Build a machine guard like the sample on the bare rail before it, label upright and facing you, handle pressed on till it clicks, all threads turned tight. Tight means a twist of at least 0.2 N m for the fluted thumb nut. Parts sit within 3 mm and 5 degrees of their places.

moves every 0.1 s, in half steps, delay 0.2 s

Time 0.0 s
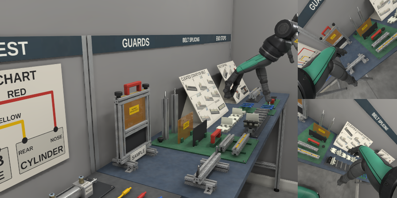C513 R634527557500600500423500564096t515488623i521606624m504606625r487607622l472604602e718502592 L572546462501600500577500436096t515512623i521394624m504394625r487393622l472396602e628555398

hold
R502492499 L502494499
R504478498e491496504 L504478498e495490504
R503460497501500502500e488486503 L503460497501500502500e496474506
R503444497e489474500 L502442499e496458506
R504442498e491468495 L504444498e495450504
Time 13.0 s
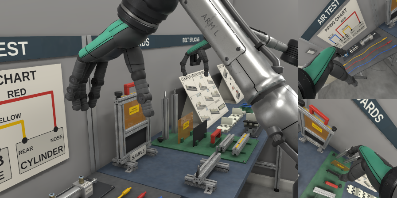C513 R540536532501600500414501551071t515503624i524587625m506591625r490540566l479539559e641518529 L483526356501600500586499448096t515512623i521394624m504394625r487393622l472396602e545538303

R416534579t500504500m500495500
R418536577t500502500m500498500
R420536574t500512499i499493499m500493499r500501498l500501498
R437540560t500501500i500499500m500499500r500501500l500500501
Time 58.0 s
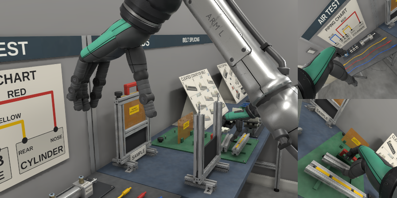C513 R576604531476596512413473540036t515522625i524571625m506574625r490540566l479539560e685529518 L484526355501600501586500448096t515512623i521394624m504394625r487393622l472396602e545538303

R500532503i500499500
R500518503t500505499i499498499m500500501l500500499
R499496502t501510498i499495499m500497500r500500498l500500497
R499470502t501513497i499494499m500495499r500500497l501500497e509498495
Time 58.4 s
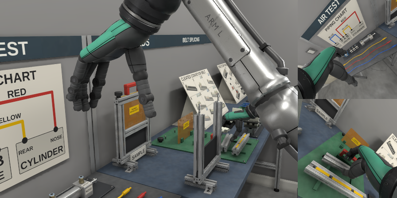C513 R576604531476596513413473540035t515522625i524571625m506573625r490540566l479539560e685529518 L484526355501600501586500448096t515512623i521394624m504394625r487393622l472396602e545538303

R493454492492500488500t500497501i500502501m500498501r500500501l501500501e503498500
R484458475489500481500m500500501l500500502e483504512
R476474460487498474500
R474492456487498469500
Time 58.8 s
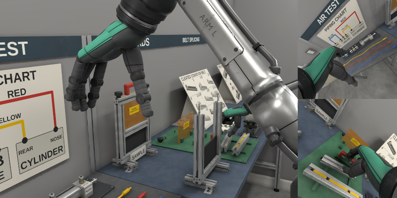C513 R575599531481598509412479542022t516531623i523567625m506570625r490540564l479539558e686528517 L483526357501600500586499448096t515512623i521394624m504394625r487393622l472396602e545538303

R473502460487500472500
R476516466489500476500
R486526476491500483500
R494530488
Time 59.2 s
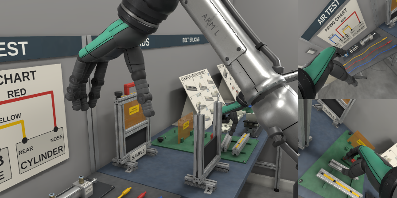C513 R571596522499600500409499542032t515524625i523571626m506571626r490540566l478539559e677530523 L483526356501600500586499448096t515512623i521394624m504394625r487393622l472396602e545538303

R500526497
hold
hold
hold
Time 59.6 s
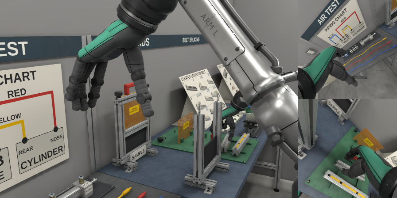C513 R570602519507600496409508542032t515524625i523571626m506571626r490540566l478539559e670532526 L483526356501600500586499448096t515512623i521394624m504394625r487393622l472396602e545538303

R502512501t500498500i500501500m500501500
R502522501502498501500
R502528501
R500526500
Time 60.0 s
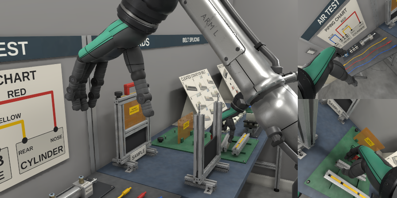C513 R570604519507600497409508542033t515523625i523571626m506571626r490540566l478539559e670532526 L483526356501600500586499448096t515512623i521394624m504394625r487393622l472396602e545538303

R500526500
R500524500
R500514500
hold
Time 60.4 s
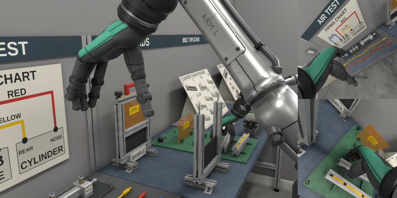C513 R570609519506600497409507541035t515522625i523572626m506572626r490540566l478539559e669533526 L483526356501600500586499448096t515512623i521394624m504394625r487393622l472396602e545538303

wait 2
Rt500507500i500494500m500494500
hold
Rt500506500i500494500m500494500
Rt500499500i500494500m500494500
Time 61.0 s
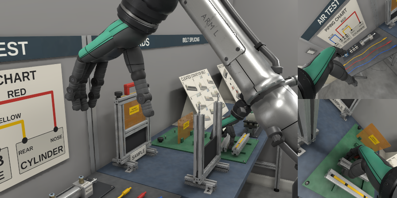C513 R570610519506600497409507541032t515523625i523570626m506570626r490540566l478539559e669534526 L483526356501600500586499448096t515512623i521394624m504394625r487393622l472396602e545538303

Ri500499500m500494500
Rt500507498i500497499m500498499
Rt502520494i499493497m500496497r500500498l501500498
Rt503528491i499489496m500492495r500500497
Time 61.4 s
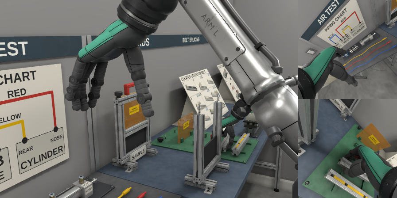C513 R570610519506600497409507541024t515524625i523564626m506563626r490540566l478539559e669534526 L483526356501600500586499448096t515512623i521394624m504394625r487393622l472396602e545538303

R500492500t503527491i498487496m500489495l501500497
R500480500t502525491r500500497
R500468500r500500497l500500498
R500466500r500500497l500500498
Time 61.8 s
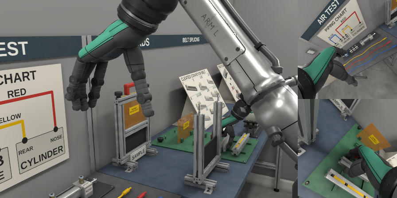C513 R570610519506600497409507541020t515529624i524564625m507564625r490540564l479539557e669534526 L483526356501600500586499448096t515512623i521394624m504394625r487393622l472396602e545538303

R500472500r500500497l500501498
R500484500
Rm499488494r500501497l500501498
hold
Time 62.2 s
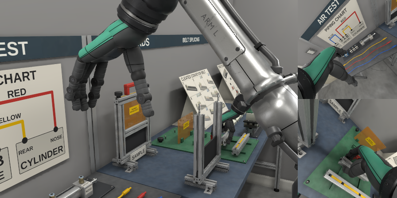C513 R570604519506600497409507541020t515529624i523564625m507564626r491540560l479540554e670532525 L483526356501600500586499448096t515512623i521394624m504394625r487393622l472396602e545538303

hold
R500482500r499501499l500501498
R498464499
R493442497502498501500
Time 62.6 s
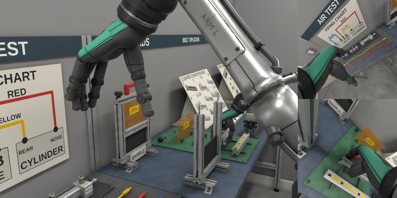C513 R570604519506600497409507541020t515529624i523564625m507564625r491541557l479541552e670532525 L483526356501600500586499448096t515512623i521394624m504394625r487393622l472396602e545538303

R483436492504492501500t504524492r500501499
R461448484509482502500
R439472477513474503500e445500517
R426496471516470503500e430502521
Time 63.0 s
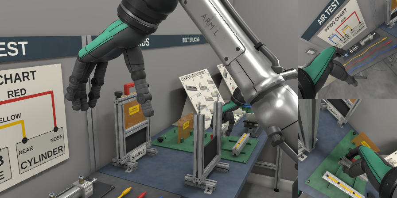C513 R568594519506600498408506539020t515529624i523564625m507564625r490542557l478542551e671531525 L483526356501600500586499448096t515512623i521394624m504394625r487393622l472396602e545538303

R424512473516470503500
R443540478512476502500
R463558486507484503500
R485566493503492503500
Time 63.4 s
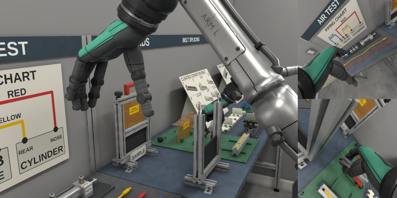C513 R555592514504600509402502521020t516529624i523564625m507564625r490542556l478542551e658531529 L483526356501600500586499448096t515512623i521394624m504394625r487393622l472396602e545538303

R496560499
R500550500502500501500
R500540500
R501522498
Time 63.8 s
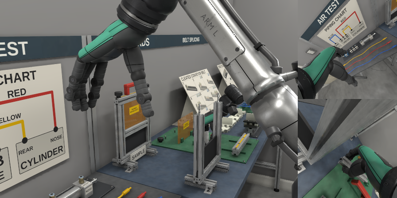C513 R550604512502599512401500514020t516529624i523564625m507564625r490542556l478542551e652536529 L483526356501600500586499448096t515512623i521394624m504394625r487393622l472396602e545538303

hold
R500498500
hold
hold
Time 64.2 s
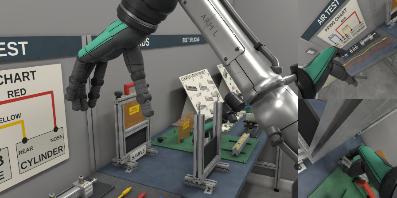C513 R550610512502599512401500514020t516529624i523564625m507564625r490542556l478542551e651538529 L483526356501600500586499448096t515512623i521394624m504394625r487393622l472396602e545538303

R500504500
R499508502
R499512502
R497510503
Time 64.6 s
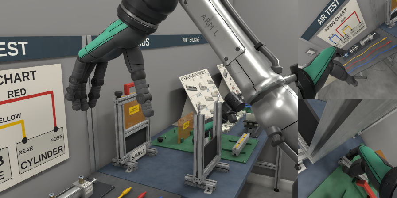C513 R550610512501599512401500514020t516529624i523564625m507564625r490542556l478542551e651538529 L483526356501600500586499448096t515512623i521394624m504394625r487393622l472396602e545538303

R499506502
hold
R500502500
hold
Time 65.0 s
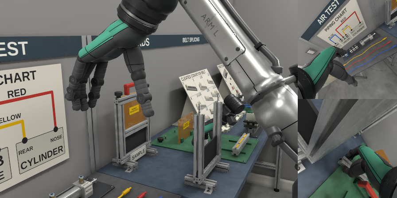C513 R549612513501599512401500514020t516529624i523564625m507564625r490542556l478542551e650538529 L483526356501600500586499448096t515512623i521394624m504394625r487393622l472396602e545538303

hold
Rt501513497i499493498m499494498
Rt499500500i500499500m500499500
Rt500499500i500501500m500501500
Rt500499500i500502500m500502500
Rt500498500i500502500
Rt500497500i500502500m500502500
